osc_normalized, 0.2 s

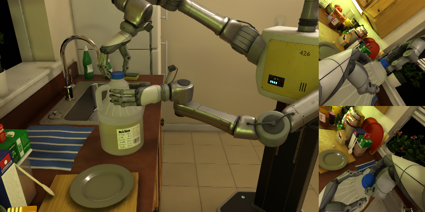R 677 -387 300, -1 -1 -100, 96 -27 0, 39, tips 13 18 134, 24 74 135, 6 73 135, -11 67 131. L 667 -379 241, 41 -91 0, -91 -41 -1, 73, tips 12 -10 134, 25 -97 135, 7 -100 135, -11 -103 131. Camera 1151 361 576, -61 -67 -42, -74 68 -1

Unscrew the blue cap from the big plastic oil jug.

[0.002, 0.000, 0.007, 0.003, -0.007, 0.292, 0.54, 0.000, 0.000, 0.000, 0.000, 0.000, 0.000, 0.000, 0.000, 0.000, 0.000, 0.000, 0.000, -0.001, -0.002, 0.000, 0.000, 0.000, 0.000, -0.11, 0.000, 0.000, 0.000, 0.000, 0.000, 0.000, 0.000, 0.000, 0.000, 0.000, 0.000, 0.000]
